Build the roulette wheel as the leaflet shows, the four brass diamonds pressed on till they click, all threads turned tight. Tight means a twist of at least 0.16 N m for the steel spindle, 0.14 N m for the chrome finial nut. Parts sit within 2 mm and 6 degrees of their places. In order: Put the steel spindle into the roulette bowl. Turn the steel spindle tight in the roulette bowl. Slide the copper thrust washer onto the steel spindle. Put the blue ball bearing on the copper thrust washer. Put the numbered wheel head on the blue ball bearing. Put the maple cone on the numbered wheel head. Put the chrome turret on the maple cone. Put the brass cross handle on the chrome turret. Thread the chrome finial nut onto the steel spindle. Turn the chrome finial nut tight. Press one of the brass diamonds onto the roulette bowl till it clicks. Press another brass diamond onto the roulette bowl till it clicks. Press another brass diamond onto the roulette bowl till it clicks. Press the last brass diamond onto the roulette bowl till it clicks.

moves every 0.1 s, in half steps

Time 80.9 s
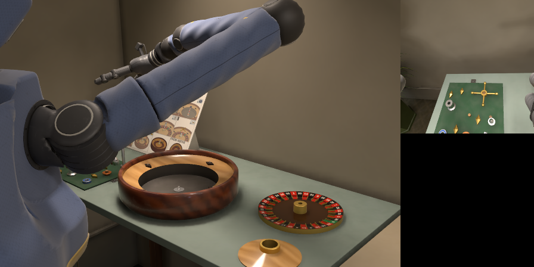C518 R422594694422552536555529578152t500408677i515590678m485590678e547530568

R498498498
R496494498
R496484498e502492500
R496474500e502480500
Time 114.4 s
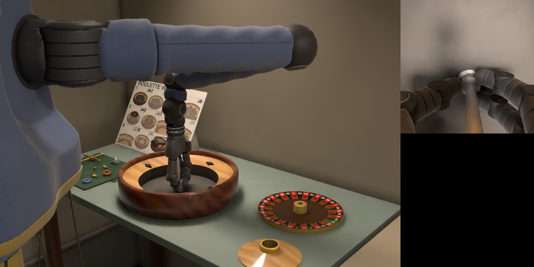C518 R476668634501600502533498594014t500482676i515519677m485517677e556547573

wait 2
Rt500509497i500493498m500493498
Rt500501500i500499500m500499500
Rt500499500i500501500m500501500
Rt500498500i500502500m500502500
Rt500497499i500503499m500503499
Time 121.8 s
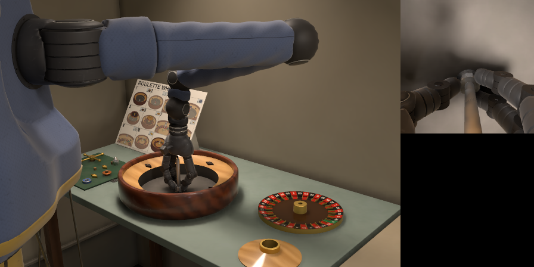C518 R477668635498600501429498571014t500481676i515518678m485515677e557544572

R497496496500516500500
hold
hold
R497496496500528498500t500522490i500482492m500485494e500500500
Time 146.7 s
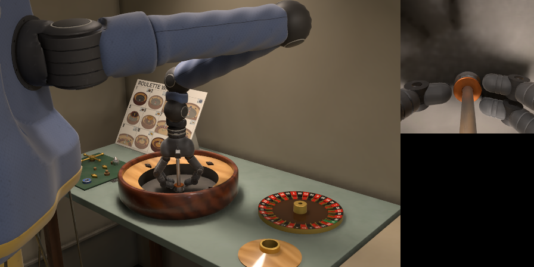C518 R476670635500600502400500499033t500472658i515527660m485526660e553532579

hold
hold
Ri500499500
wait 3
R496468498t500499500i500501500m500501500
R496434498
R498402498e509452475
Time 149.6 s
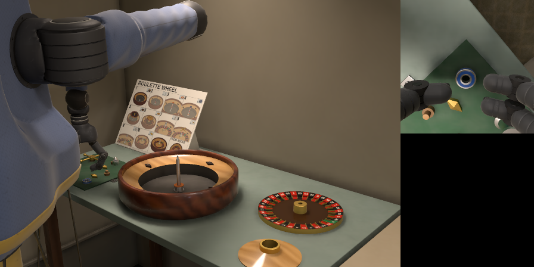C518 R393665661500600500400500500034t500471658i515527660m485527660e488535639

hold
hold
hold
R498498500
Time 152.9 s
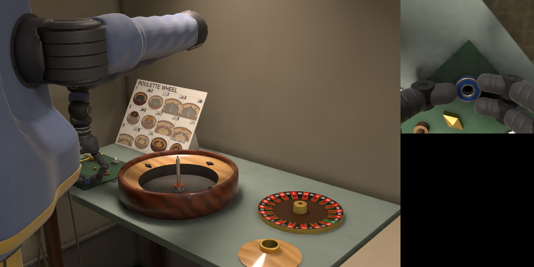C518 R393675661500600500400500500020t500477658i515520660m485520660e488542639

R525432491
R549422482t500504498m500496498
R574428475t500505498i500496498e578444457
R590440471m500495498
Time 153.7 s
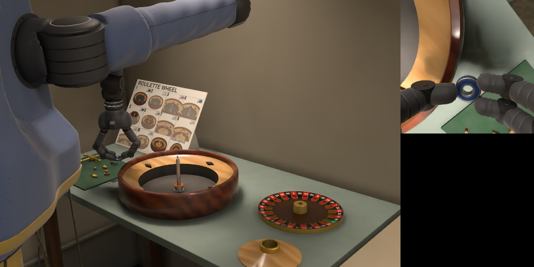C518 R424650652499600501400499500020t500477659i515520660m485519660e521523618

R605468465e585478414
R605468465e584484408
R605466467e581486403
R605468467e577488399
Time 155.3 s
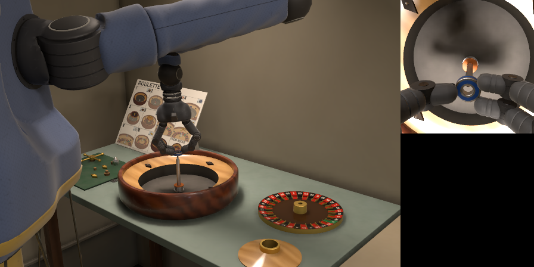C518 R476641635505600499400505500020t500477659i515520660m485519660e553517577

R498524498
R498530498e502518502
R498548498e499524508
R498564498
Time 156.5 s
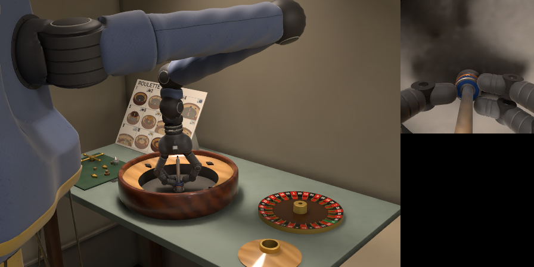C518 R476668635505600499400505500020t500477658i515520660m485519660e551531583

Rt500504498m500497498
Rt500501500i500499500m500499500
Rt500499500i500501500m500501500
R498498498t500498500i500502500m500502500
Rt500496500i500504500m500504500
Rt500495500i500505500m500505500
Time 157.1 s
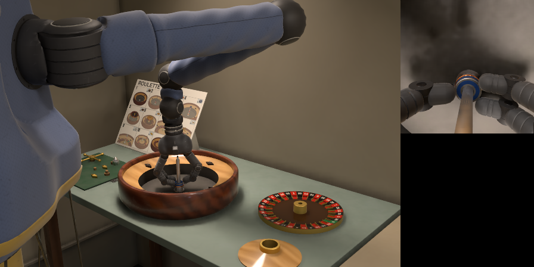C518 R476668635505600499400505500025t500474658i515523660m485521660e551532583

Rm500506500
Ri500503500
hold
Rt500500501
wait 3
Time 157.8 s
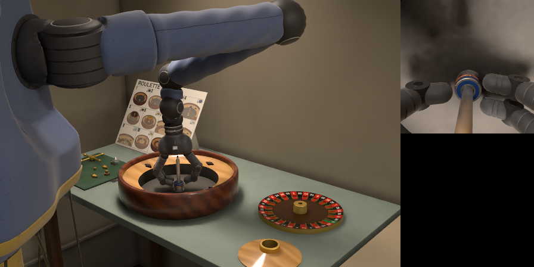C518 R476668635505600499400505500032t500472659i515526660m485526660e551531583

R498466500t500493500i500507500m500507500
R498432500
R496404500e511450475
R500392496e512442469
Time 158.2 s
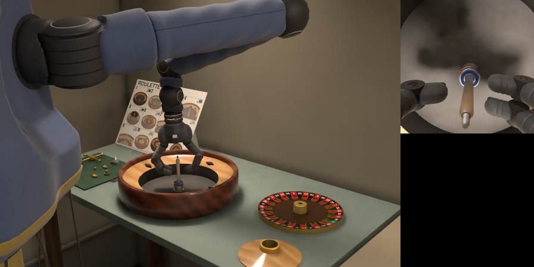C518 R477655635505600499400505500045t500466659i515533660m485532660e552525580

R522398489500500500500e521450448
R547418478e536468422
R579458466498500502500e547498399
R600494456498500504500e551518381
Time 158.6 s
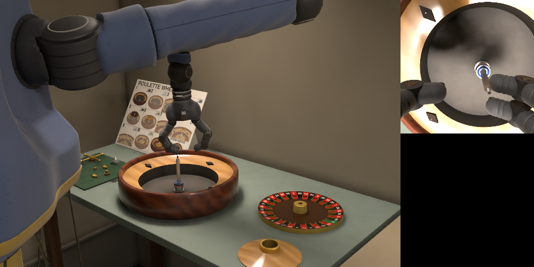C518 R487639631504600500400504500046t500465659i515533660m485533660e559518564

R609516453e548528377
R605522453500500502500e539534382
R603524452500500502500e533538381
R603526452500500502500e527536384
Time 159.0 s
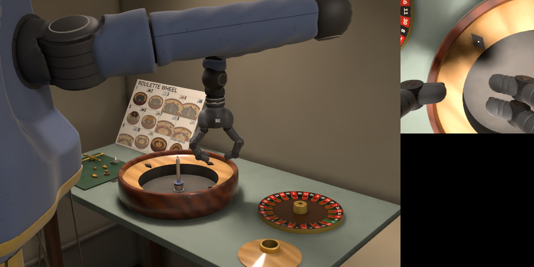C518 R508643622501600499400501500046t500465659i515533660m485533660e568524537

R605528453500500502500e520536390
R604526455502500502500e513530397
R604526455502500502500e508534402
R604526455500500502500
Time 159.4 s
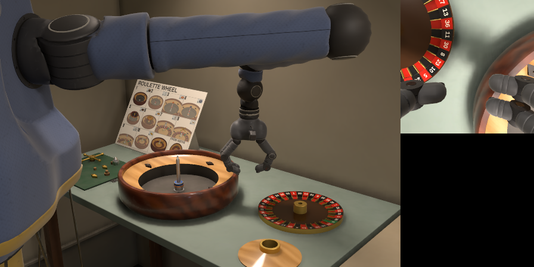C518 R532649612497600500400497499046t500465659i515533660m485533660e571532514

R605528453
R603526452500500500500
R600524454502500502500
R596524456
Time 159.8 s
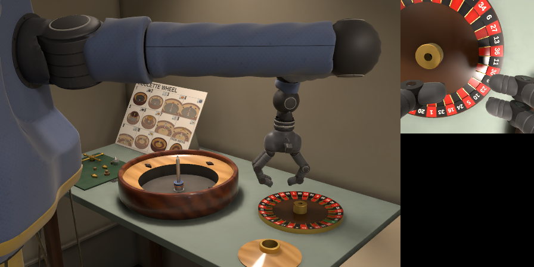C518 R555656602495600500400495499046t500465659i515533660m485533660e570537498

R581518464
R558512475
R528506487
hold
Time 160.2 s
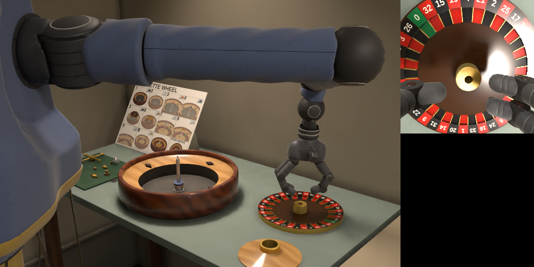C518 R572661594494600500400494499046t500465659i515533660m485533660e570539492

hold
hold
hold
R498496498
R498494498
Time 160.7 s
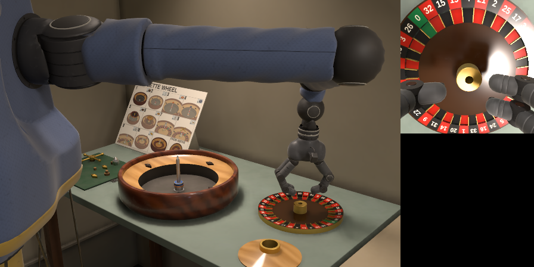C518 R572661594495600500400495499046t500465659i515533660m485533660e570539492

hold
hold
hold
R496518501
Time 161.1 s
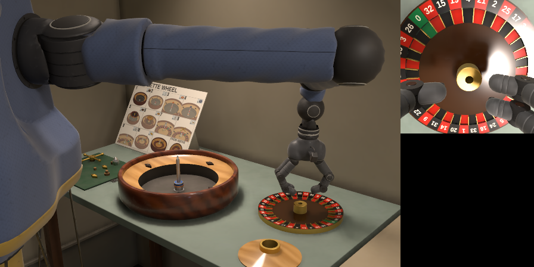C518 R572660594495600500400495499046t500465659i515533660m485533660e570539492

R494540501
R494550499
R496548500500502500500
R496536498
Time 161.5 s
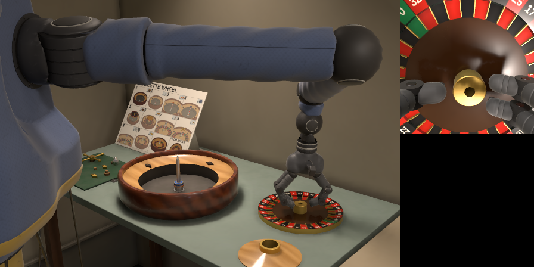C518 R571672595495600500400495500046t500465659i515533660m485533660e570540497

R496522498
R498510498
R498500500
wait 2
Rt500503500i500496500m500496500
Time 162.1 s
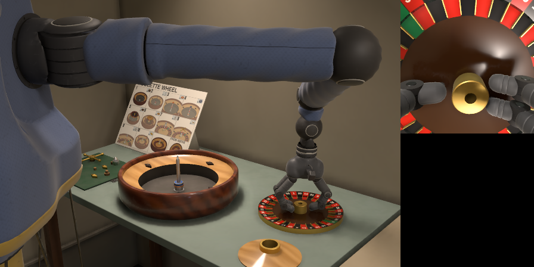C518 R571674595495600500400495500046t500465659i515533660m485533660e570540498

Rt500504500i500495500m500495500
Ri500495500m500495500
Rt500506500i500495500m500495500
Ri500495500m500495500
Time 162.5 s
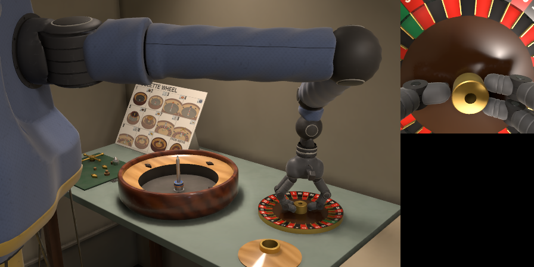C518 R571674595495600500400495500035t500470659i515528660m485527660e570540498

Rt500504500i500495500m500495500
Rt500503500i500501500m500501500
Rt500502498i500497498m500496498
Rt500511494i500489495m500489495
Rt500519489i500481491m500481491
Rt500520488i500480490m500480490
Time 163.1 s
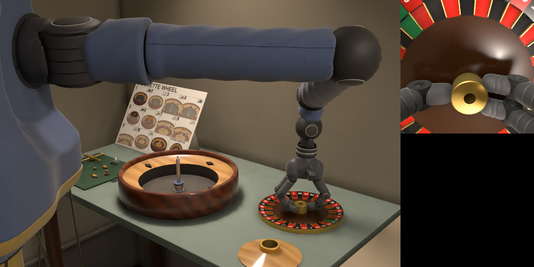C518 R571675595495600500400495500029t500474658i515525659m485525660e570540498

Rt500522488i500480491m500479490
hold
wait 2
R496474500
R494448501
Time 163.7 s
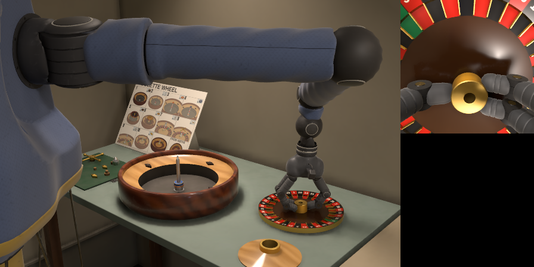C518 R571672595495600500400495500029t500474658i515525660m485525661e570540497

R479414509
R458388517
R434390528
R415406536
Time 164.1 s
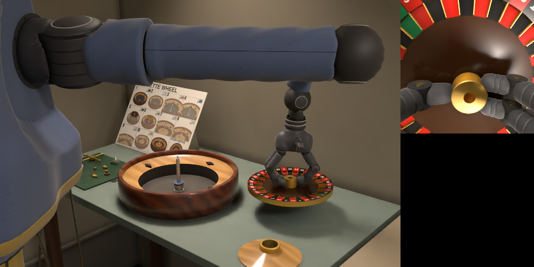C518 R563654598495600501400495500028t500474659i515525661m485525661e570539494

R402426542
R396438545
R391448549e502478567
R389454547e501472575
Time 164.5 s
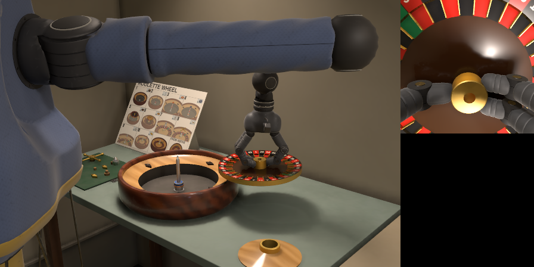C518 R541642608495600500400495500028t500474659i515525661m485525661e571535506

R387456546e498472580
R385460546e495474586
R385464546e490474594
R383466546e486474599
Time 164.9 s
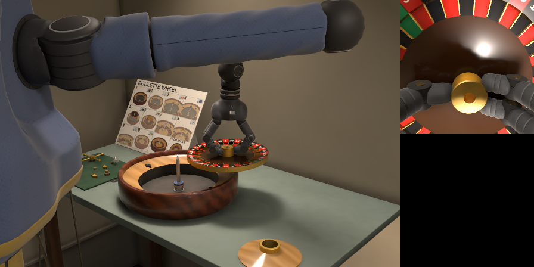C518 R514635620496600500400496500028t500474659i515525661m485525661e570528526

R383472546e481476600
R383476548e475472606
R385480548e466454609
R392484545i500480489e463460604
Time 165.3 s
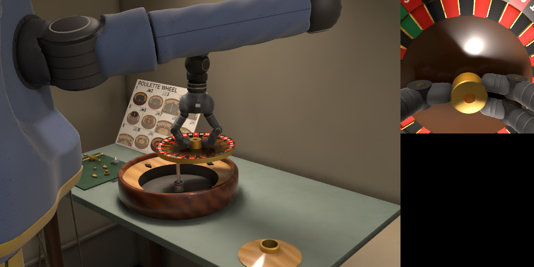C518 R489632630496600500400496500028t500474659i515525661m485525661e564520551

R409488537e465478586
R430492526e477490558
R464492512e487496527
R490490501
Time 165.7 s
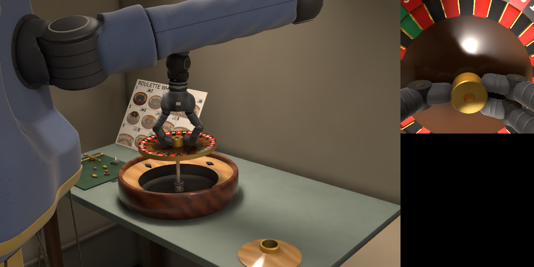C518 R477632635495600499400495500028t500474659i515525661m485525661e558516567

R498490498
hold
hold
hold
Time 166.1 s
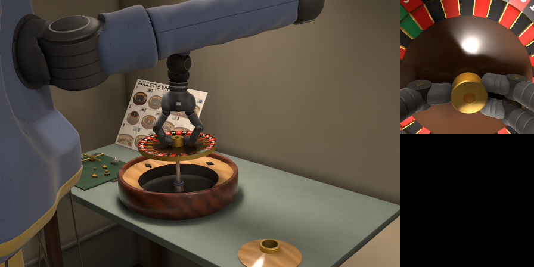C518 R477632635495600500400495500028t500474659i515525661m485525661e558516566

hold
R496490500
hold
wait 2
R498512498
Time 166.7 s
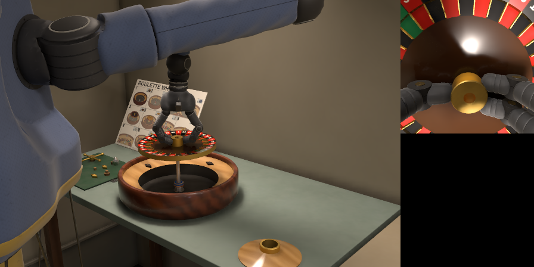C518 R477632635495600500400495500028t500474659i515525661m485525661e558516567

R496530498
R496530498
R498520498
R498516498
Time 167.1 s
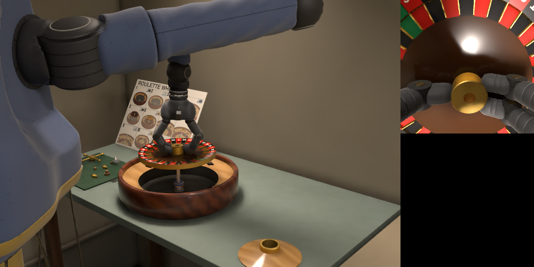C518 R477639635495600500400495500028t500474659i515525661m485525661e558521568

R498520498e500514502
R496534498e502520502
R496548498e501528504
R498562500e499532510
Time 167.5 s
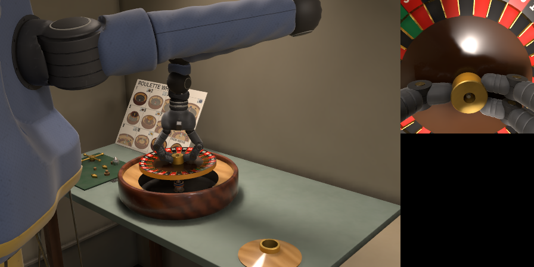C518 R476649635495600500400495500028t500474659i515525661m485524661e557525570

R498564500e499532510
R496550498
R498532498
R498510500
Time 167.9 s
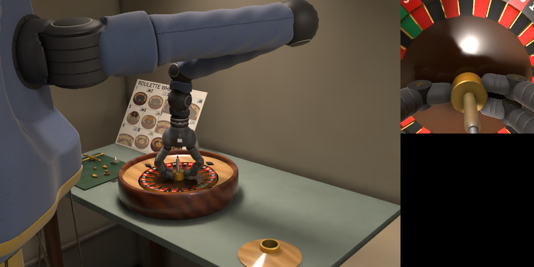C518 R476662635495600500400495500028t500474659i515525661m485524661e556532573

hold
hold
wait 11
R496498498t500516492i500485492m500485492
Rt500505498i500495498m500495498
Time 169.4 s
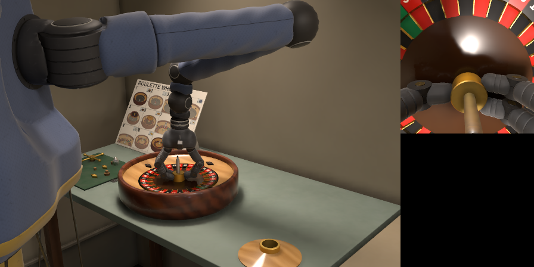C518 R477663635494600500400494500028t500474659i515525660m485524661e556532573

Rt500499500i500501500m500501500
Rt500498500i500503500m500503500
Rt500497500i500504500m500504500
Rt500496500i500505500m500505500
Rt500492501i500507500m500507500
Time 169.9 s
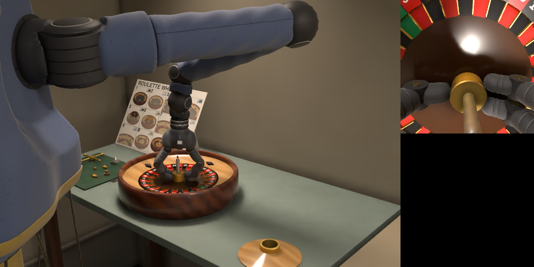C518 R476663635495600500400495500035t500470659i515528661m485528661e556532573

Rt500494500
Rt500497499m500503499
Rt500500499
hold
Ri500500499
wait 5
R500498498
